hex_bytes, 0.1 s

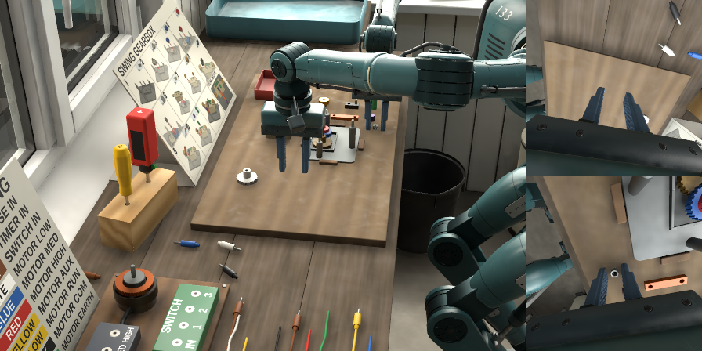R 235 943 1698, 0 100 0, -98 0 18, 23. L 37 830 1346, 1 100 -1, -98 1 18, 32. Base. Camera 973, -1 54 84, 100 2 0

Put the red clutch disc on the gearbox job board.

7FC7FF7D3800800800CB0800800800800800800B58800800800
